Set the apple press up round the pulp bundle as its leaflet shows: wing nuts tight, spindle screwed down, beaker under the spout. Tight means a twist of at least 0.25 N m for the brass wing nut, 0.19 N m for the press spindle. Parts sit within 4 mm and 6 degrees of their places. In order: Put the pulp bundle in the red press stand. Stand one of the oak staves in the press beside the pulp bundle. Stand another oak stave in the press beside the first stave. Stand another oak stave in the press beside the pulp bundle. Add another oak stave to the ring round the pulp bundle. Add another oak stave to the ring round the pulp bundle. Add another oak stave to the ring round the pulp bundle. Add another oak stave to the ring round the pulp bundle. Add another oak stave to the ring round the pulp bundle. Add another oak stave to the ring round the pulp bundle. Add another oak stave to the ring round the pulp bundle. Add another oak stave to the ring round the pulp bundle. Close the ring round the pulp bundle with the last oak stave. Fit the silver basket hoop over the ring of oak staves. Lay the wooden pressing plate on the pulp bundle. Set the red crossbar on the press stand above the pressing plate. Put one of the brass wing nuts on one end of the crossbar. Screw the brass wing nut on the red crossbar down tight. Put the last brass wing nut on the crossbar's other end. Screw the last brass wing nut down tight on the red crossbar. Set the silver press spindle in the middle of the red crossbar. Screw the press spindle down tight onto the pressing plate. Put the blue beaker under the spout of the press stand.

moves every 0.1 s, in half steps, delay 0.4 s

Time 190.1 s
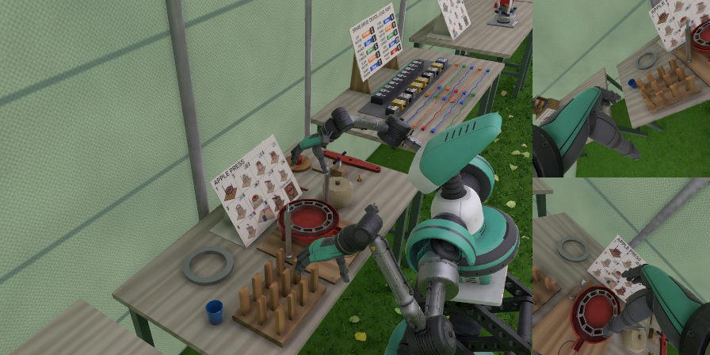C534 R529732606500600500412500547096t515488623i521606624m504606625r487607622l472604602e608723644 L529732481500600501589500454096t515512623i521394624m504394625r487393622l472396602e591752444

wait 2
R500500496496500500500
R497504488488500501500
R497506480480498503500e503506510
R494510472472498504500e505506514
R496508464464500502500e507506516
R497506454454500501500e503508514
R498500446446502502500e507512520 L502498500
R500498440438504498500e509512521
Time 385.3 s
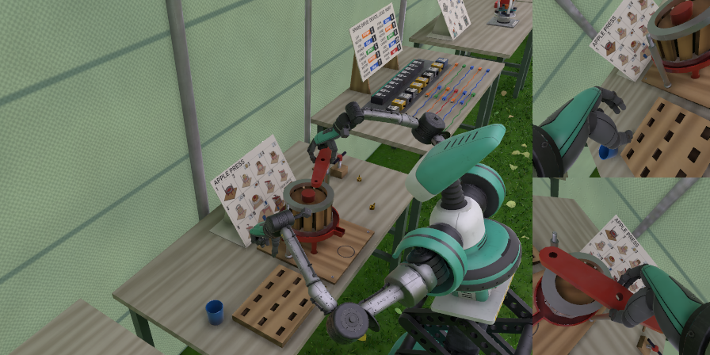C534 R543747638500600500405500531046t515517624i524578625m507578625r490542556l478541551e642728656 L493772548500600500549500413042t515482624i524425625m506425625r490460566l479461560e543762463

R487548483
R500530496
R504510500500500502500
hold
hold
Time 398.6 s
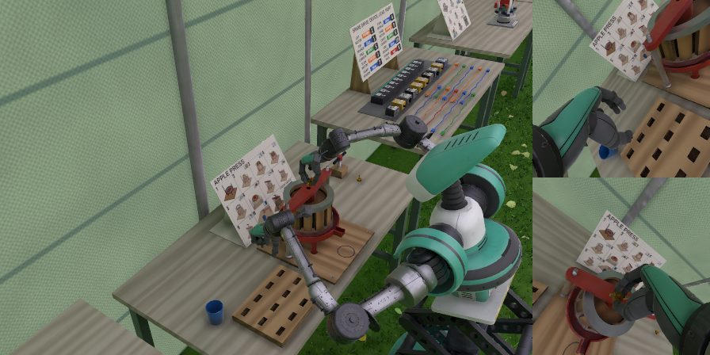C534 R528751610501600500424501565013t515533624i523562626m506561625r489543556l478542551e619721636 L493772548500600500549500413042t515482624i524425625m506425625r490460566l479461560e543762463

R481552489500498502500e490522499
R496536500
hold
hold
hold
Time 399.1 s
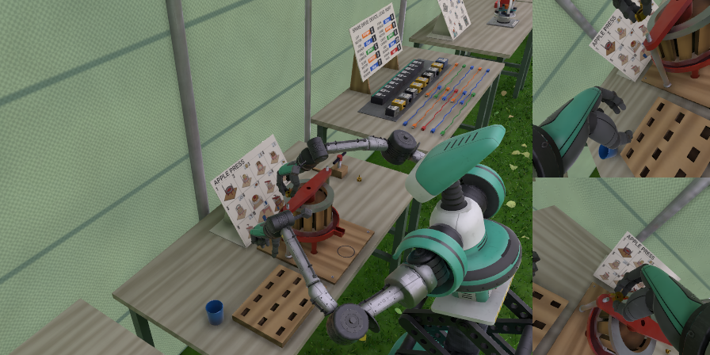C534 R510753595501600500419501559013t515533624i523562626m506561625r489543556l478542551e606724615 L493773548500600500549500413042t515482624i524425625m506425625r490460566l479461560e543762463

hold
hold
hold
R500498502
hold
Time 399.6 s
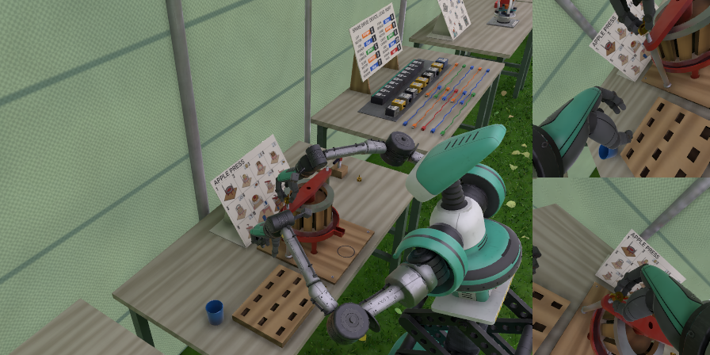C534 R509757595500600500419500558013t515533624i523562626m506561625r489543556l478542551e606725617 L493772548500600500549500413042t515482624i524425625m506425625r490460566l479461560e543762463

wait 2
R504506498
R506512496
R504512496
R502508500
R500506502
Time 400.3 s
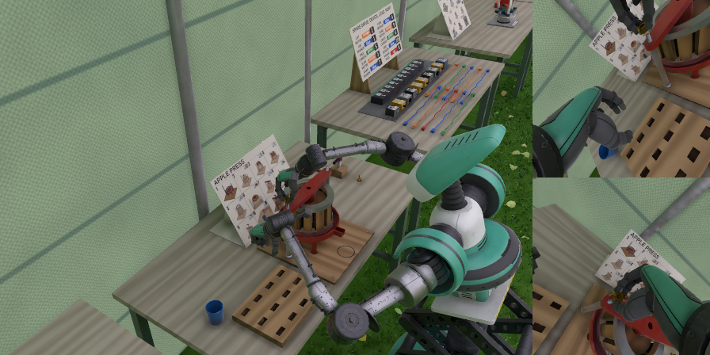C534 R509757595500600500419500558013t515533624i523562626m506561625r489543556l478542551e606725617 L493772548500600500549500413042t515482624i524425625m506425625r490460566l479461560e543762463

R500506504
R500506504
R500506502
R500506500
R502506498
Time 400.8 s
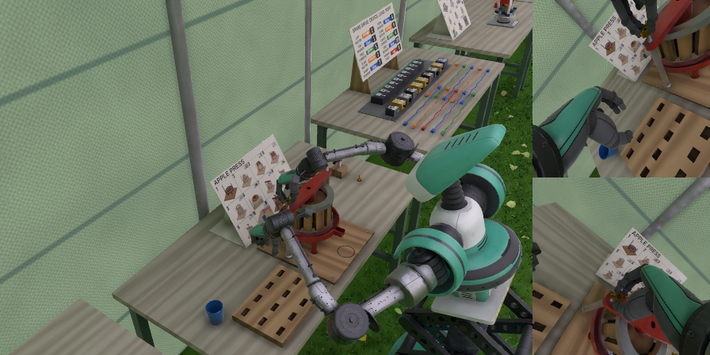C534 R510760595500600500419500558013t515533624i523562626m506561625r489543556l478542551e606726618 L493772548500600500549500413042t515482624i524425625m506425625r490460566l479461560e543762463

hold
hold
R500498500
hold
hold
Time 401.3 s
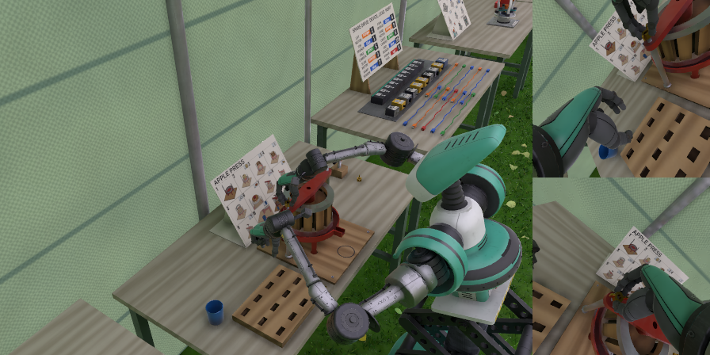C534 R510761595500600500419500558013t515533624i523562626m506561625r489543556l478542551e606727619 L493772548500600500549500413042t515482624i524425625m506425625r490460566l479461560e543762463

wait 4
R502504498
R502508498
R500510500
R500508500
hold
R500506500
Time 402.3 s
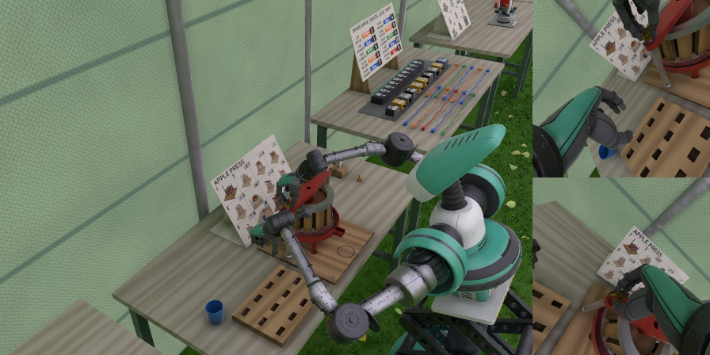C534 R510762595500600500419500558013t515533624i523562626m506561625r489543556l478542551e606727619 L493772548500600500549500413042t515482624i524425625m506425625r490460566l479461560e543762463

hold
Rt502512496i499494498m500495498
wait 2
Rt501506498i500497499m500497499
R500504498t499500500i500500501m500499500
R500502498t500499500i500501500m500501500
Rt500498500i500502500m500502500
R500500500t500498500i500502499m500502500
R500494500t500497500i500503500m500503500
R500476500t500494500i500507500m500508500r500499502l501498502
R502454500500498500500r500498506l500499503
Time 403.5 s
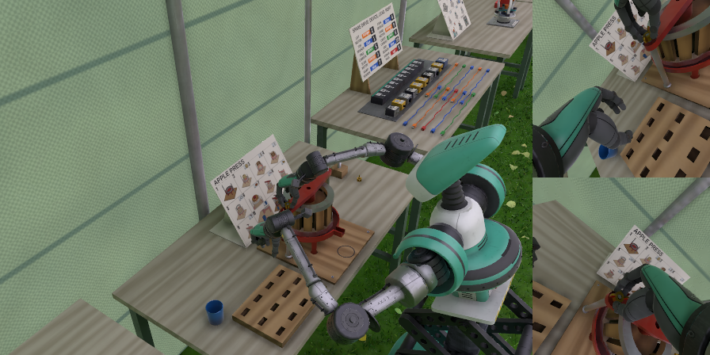C534 R510763595500600500419500558015t514532624i524562626m506561625r489543556l478542551e606728619 L493772548500600500549500413042t515482624i524425625m506425625r490460566l479461560e543762463

R506436504500492498500t501496501r500499505l500498506
R511432509500482498500t501498501m501501501
R515448513498472496500r500500502l500500503
R517470517498466494500t500499500r500500502l501500502e520490531
R519488519497464492500
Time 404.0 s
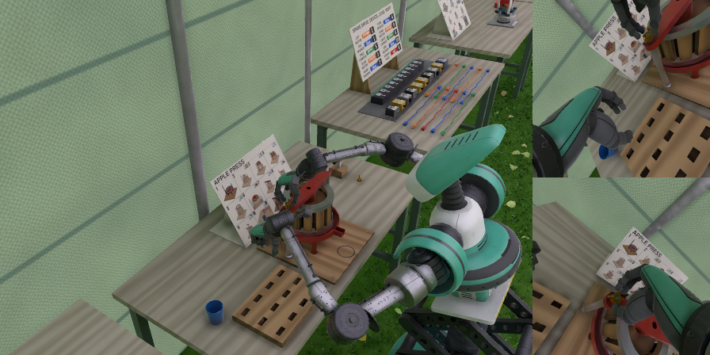C534 R510761595500600500419500558026t514527624i524568626m506568625r490542557l478541552e606727618 L493772548500600500549500413042t515482624i524425625m506425625r490460566l479461560e543762463

R519496519500462494500r500500502
R519502517498462494500l501500501
R519504519498462494500r500500502
R519506519497464492500r500499501
R519510517497464492500r500499501
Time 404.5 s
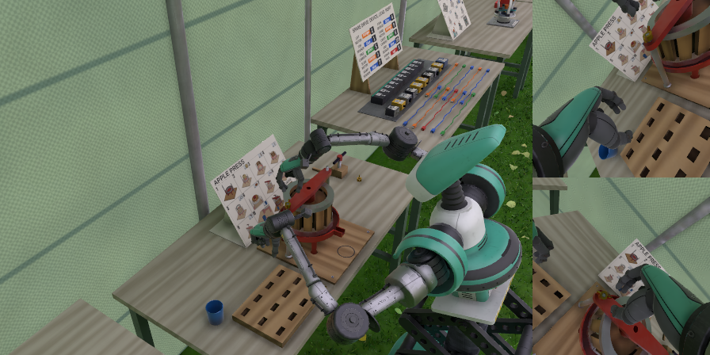C534 R513748598505600499407504538032t515523624i524570625m507570626r490541563l478539558e609723623 L493772548500600500549500413042t515482624i524425625m506425625r490460566l479461560e543762463

R517512515498466494500
R515512515498468494500
R513508513500472496500
R513508511500478496500
R508504505500486498500
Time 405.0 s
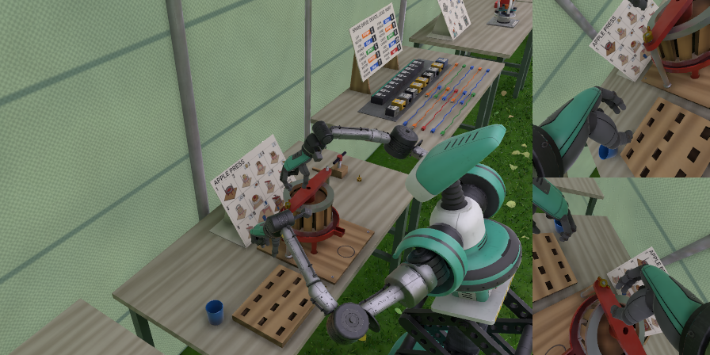C534 R518750603510599500401510506032t515523624i524570625m507570626r490540565l479539559e612727631 L493772548500600500549500413042t515482624i524425625m506425625r490460566l479461560e543762463

hold
hold
hold
Rt515505500i501510501m500505501r500500502
Rt540526492i502535497m500526504r500500517l500499506
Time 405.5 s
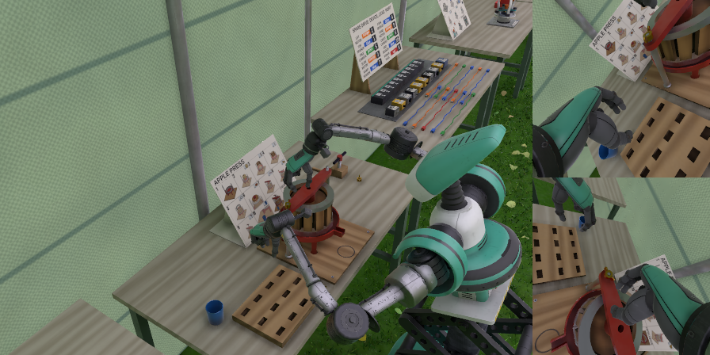C534 R522752606513599502402513485032t515523624i524570625m507570626r490540566l479539559e613731635 L493772548500600500549500413042t515482624i524425625m506425625r490460566l479461560e543762463

Rt551546477i503560482m499558495r497527548l496506528
Rt536560461i502557474m498571479r491578546l488539544
Rt502560455i500537476m498554474r493598516l476573525
Rt487539470i500515486r496577484l484576497
Rt490516487i500504496m499504496r501526487l495543486
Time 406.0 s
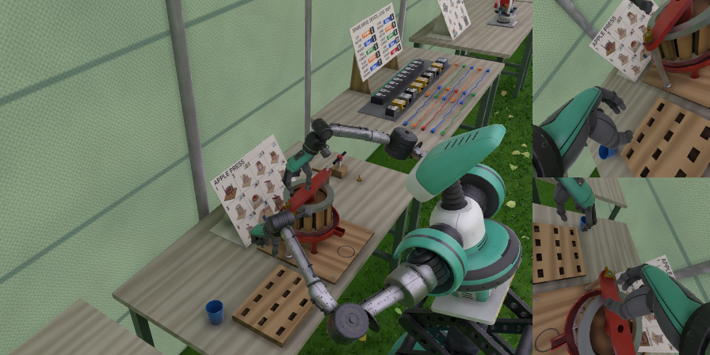C534 R522752606513599502402514484039t543536622i525593626m507586629r490539577l479539563e613731634 L493772548500600500549500413042t515482624i524425625m506425625r490460566l479461560e543762463

Rt495502500i501496504m499489509r501504497l501509493
Rt496492510i502490510m500448523r501477514l501492505
Rt489485516i502478517m501404499r504424508l508456513
Rt480480516i501475517m501405452r507403470l517426489
Rt481484512m500443441r506429444l516432461
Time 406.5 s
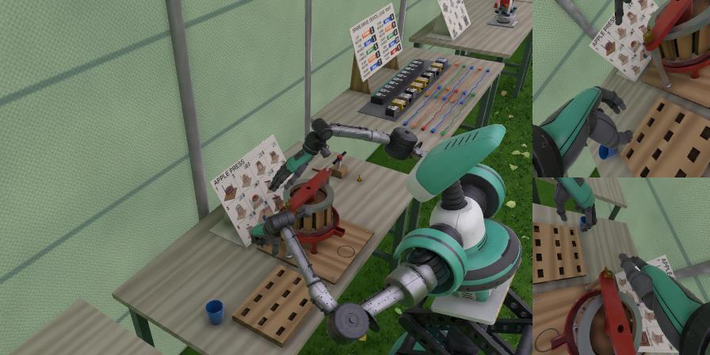C534 R522752606513599502402514484029t559602575i527641599m505650606r483638604l459618591e613731634 L493772548500600500549500413042t515482624i524425625m506425625r490460566l479461560e543762463

Rt485490506i500489506m500486461r503474450l515467454
Rt492497501i500495502l505495471
Rt498498500m500501494r500500494l501500493
R500502500r500501495l500501496
R500512500t501499499
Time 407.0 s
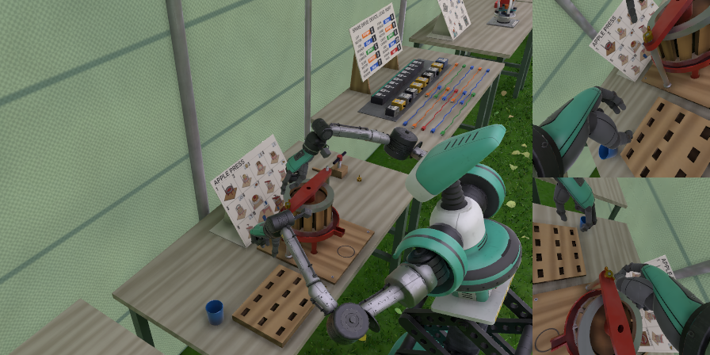C534 R522752606513599502402514484000t537581595i529613620m505539573r490537573l477538573e613731634 L493772548500600500549500413042t515482624i524425625m506425625r490460566l479461560e543762463

R500524500500502498500t500499499r500500498l500500498
R500530500r500500499l500500499e500508506
R500530498e507510510
R500526498e507508510
R502522500
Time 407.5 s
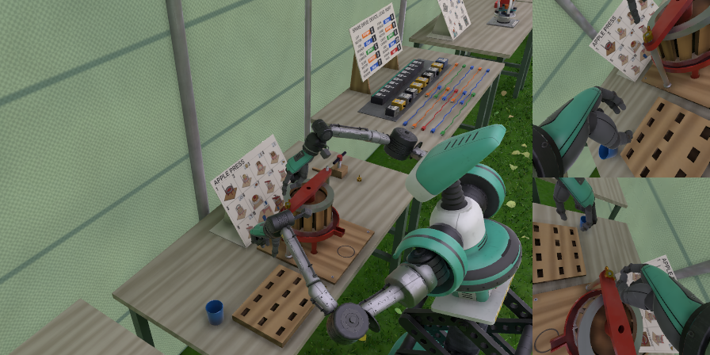C534 R521754606513599502402514484000t533578595i529610621m505540564r490538559l478538555e613731635 L493772548500600500549500413042t515482624i524425625m506425625r490460566l479461560e543762463

R504514502
R508508503
R520504505
R534500502
R539498491
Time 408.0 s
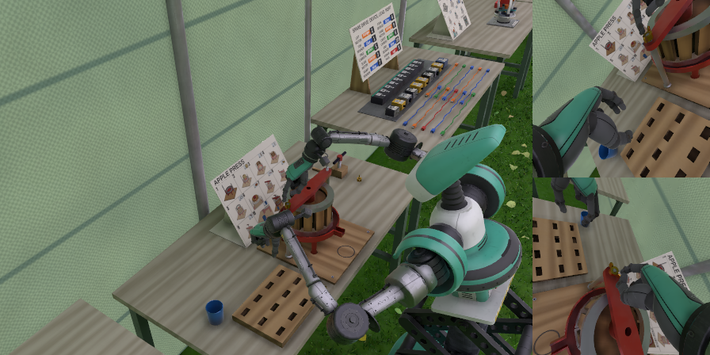C534 R522761606514599502402514485000t533578595i529610621m505540564r490537559l478538554e614733637 L493772548500600500549500413042t515482624i524425625m506425625r490460566l479461560e543762463

R537498477
R523498462i501496501
R509498455
R489500455i502496501
R473500464i503498501
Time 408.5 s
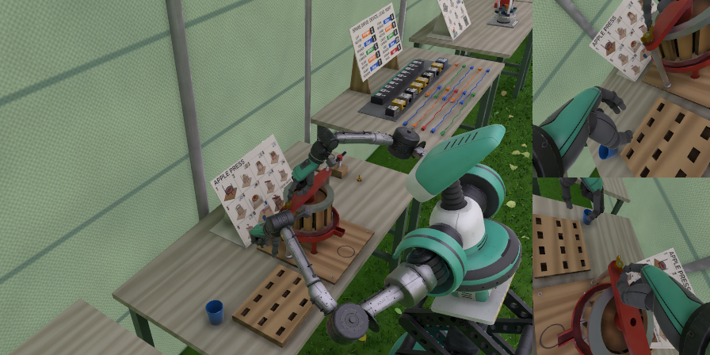C534 R528761605514599502402514485000t533578595i528613620m505540564r490537559l478538554e618734641 L493772548500600500549500413042t515482624i524425625m506425625r490460566l479461560e543762463

R460500479i503501500
R456500495
R461500515
R468500530
R485500541i500506498
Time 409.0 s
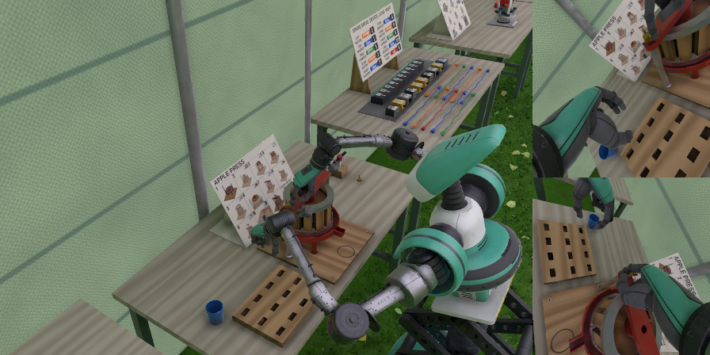C534 R527761596514599502402515485000t533578595i528605623m505540564r490537559l478538554e615734639 L493772548500600500549500413042t515482624i524425625m506425625r490460566l479461560e543762463

R499500544i499507498e515498517
R519500543i499506498
R532498534i498502499
R543500515i497501500
R544500499i496498501
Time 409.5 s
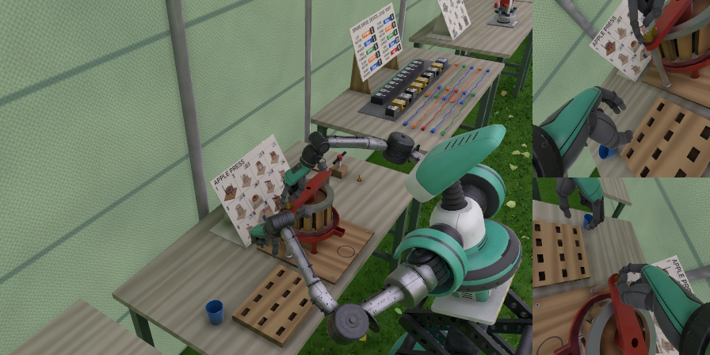C534 R519762600515599502402515484000t533578595i532607622m505540564r490537559l478538554e611735633 L493772548500600500549500413042t515482624i524425625m506425625r490460566l479461560e543762463

R539500479i496497501
R530498466i498496502
R513498457i500495502
R497498454i501495502
R479500459i501493503
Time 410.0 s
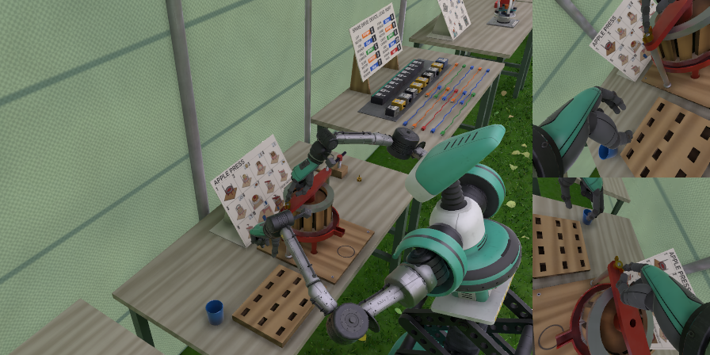C534 R527762606514599502402514485000t533578595i529617618m505540564r490537559l478538554e617735641 L493772548500600500549500413042t515482624i524425625m506425625r490460566l479461560e543762463

R466500468i504497502
R457502487i505500500
R456500505i504501500e480494469
R466500524i504506498
R477500538i502507497
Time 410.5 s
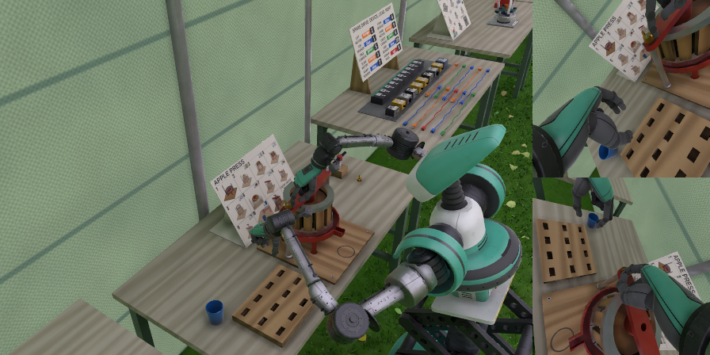C534 R527762597514599502402514486000t533578595i524606623m505540564r490537559l478538554e616734640 L493772548500600500549500413042t515482624i524425625m506425625r490460566l479461560e543762463

R495502544i501507497
R511500545i499504498
R529500536i499503499
R540498523
R544498505i497499501
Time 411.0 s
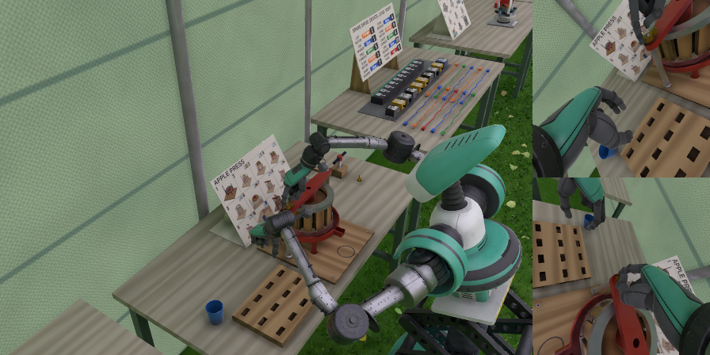C534 R520762599515599502402515484000t533578595i531606623m505540564r490537559l478538554e611734633 L493772548500600500549500413042t515482624i524425625m506425625r490460566l479461560e543762463

R543498487i496497501
R534500470i497496502
R519500459i499495502
R501500454
R483500457i501494502e480488473
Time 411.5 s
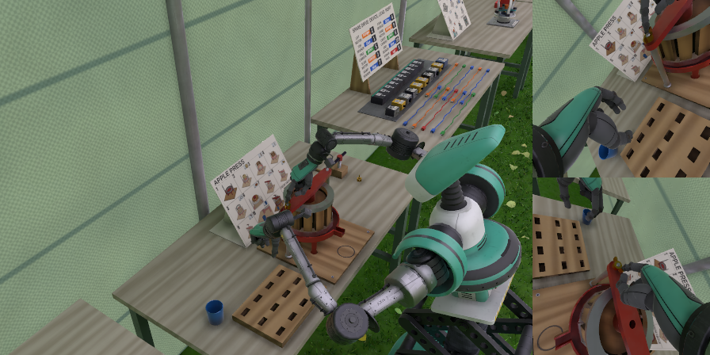C534 R526762606514599502402514485000t533578595i530616619m505540564r490537559l478538554e617735641 L493772548500600500549500413042t515482624i524425625m506425625r490460566l479461560e543762463

R468500468e474490466
R459498483i503499501
R458500501i503501500
R461500519i503503499
R474502536i502507498
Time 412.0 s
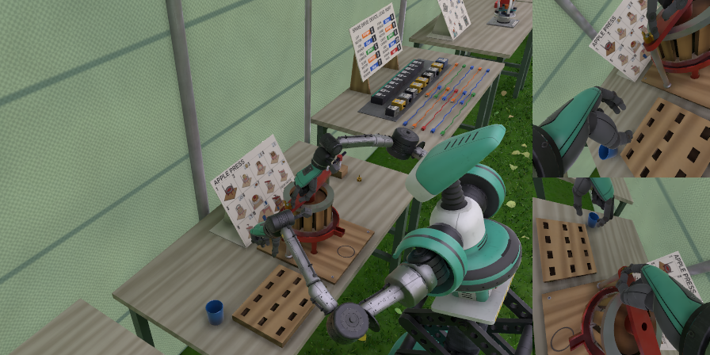C534 R528762597514599502402514486000t533578595i526607622m505540564r490537559l478538554e616734640 L493772548500600500549500413042t515482624i524425625m506425625r490460566l479461560e543762463

R489500545
R507500546
R523500541i499504498
R536500528i498502499
R545498511i497500500
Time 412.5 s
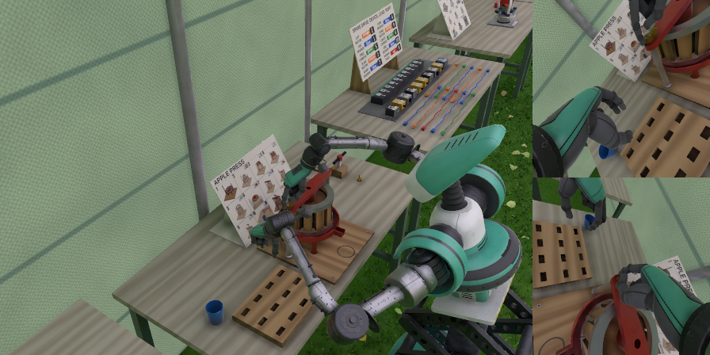C534 R519762600515599502402515484000t533578595i531606623m505540564r490537559l478538554e611734633 L493772548500600500549500413042t515482624i524425625m506425625r490460566l479461560e543762463

R543498491i496498501
R538498475e521492519
R523500462i499496502
R509498455i501495502
R489500455i501494502
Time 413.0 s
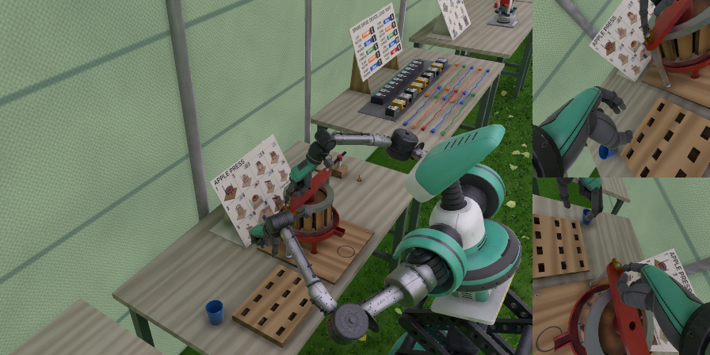C534 R526762606514599502402514485000t533578595i530616619m505540564r490537559l478538554e616736640 L493772548500600500549500413042t515482624i524425625m506425625r490460566l479461560e543762463

R473500462i502495502
R460500479i503498501
R456500495i503501500
R459502515i504502499
R468502530
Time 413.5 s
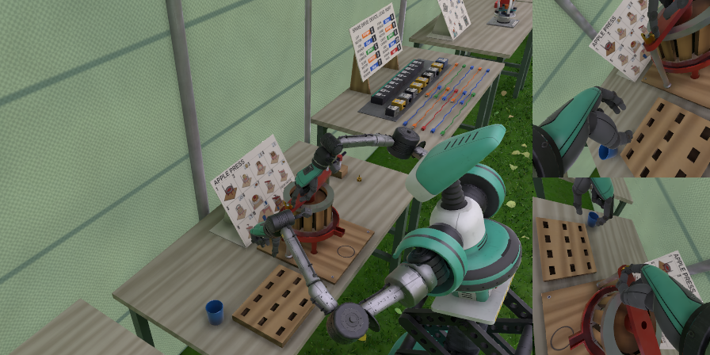C534 R528763598514599502402514486000t533578595i525608622m505540564r490537559l478538554e617734641 L493772548500600500549500413042t515482624i524425625m506425625r490460566l479461560e543762463

R485500541i502505498
R501500544i500506498
R519498541i500506498
R530498532i499504498
R525498516i498501500e522496525
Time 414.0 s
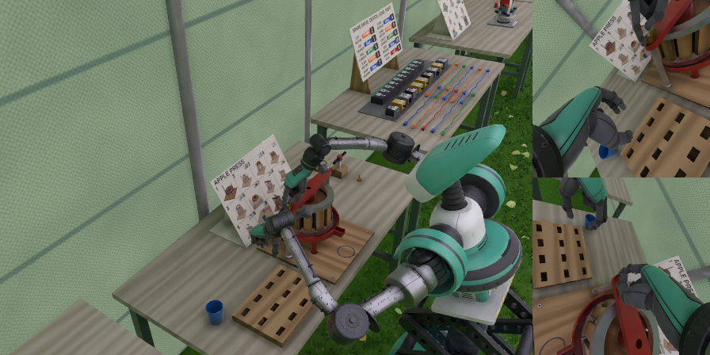C534 R519763599515599502402515484000t533578595i531604623m505540564r490537559l478538554e611735633 L493772548500600500549500413042t515482624i524425625m506425625r490460566l479461560e543762463

R515500507i497500500
Ri496496502
Ri495495503
Ri496494503
Ri497495502
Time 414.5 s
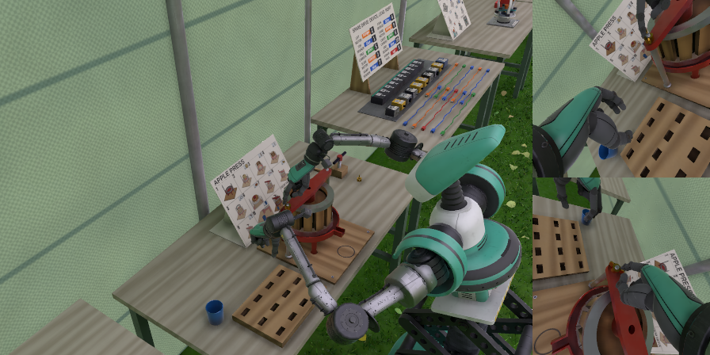C534 R523763606514599502402514484000t533578595i533615619m505540564r490537559l478538554e615736639 L493772548500600500549500413042t515482624i524425625m506425625r490460566l479461560e543762463

R510498501i498494502
R520498499i499494502
R526498492
R527498484i501494503
R521498479i501493503
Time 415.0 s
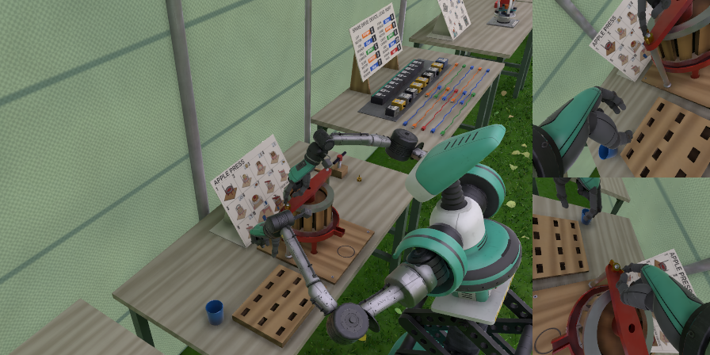C534 R524763606514599502402514485000t533578595i527613620m505540564r490537559l478538554e616735639 L493772548500600500549500413042t515482624i524425625m506425625r490460566l479461560e543762463

R514498477
R508498475
R508498473i503492503
R508498473i505492503
R510498473i507492503
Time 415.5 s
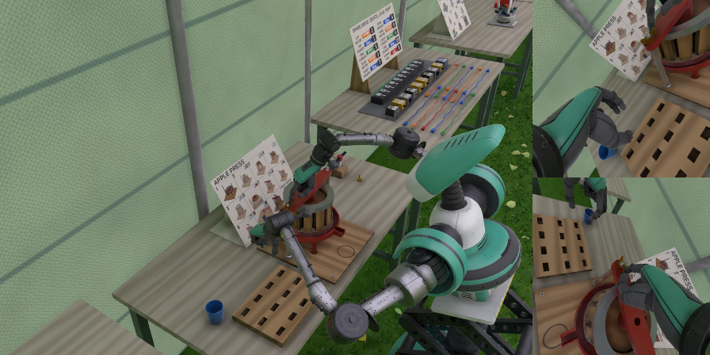C534 R528763604514599502402514486000t533578595i525613620m505540564r490537559l478538554e618735642 L493772548500600500549500413042t515482624i524425625m506425625r490460566l479461560e543762463

R508498475i509491503
Ri510491503
Ri512490503
hold
Ri513490503
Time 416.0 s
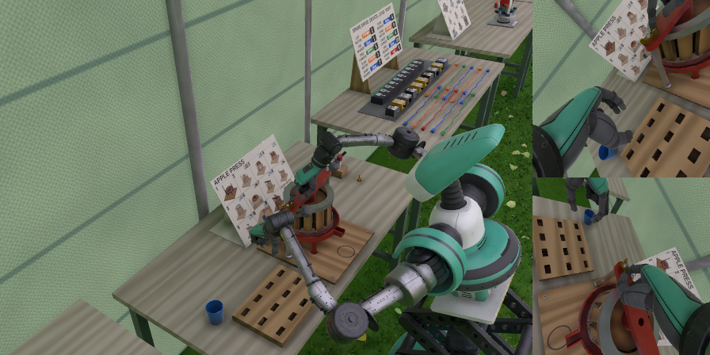C534 R529763602514599502402514488000t533578595i520612621m505540564r490537559l478538554e618735642 L493773549500600500549500413042t515482624i524425625m506425625r490460566l479461560e543762463

Ri514490503
R508498477i515490503
R508498471i515490503
R510498467i515490503
R510498465i516490502
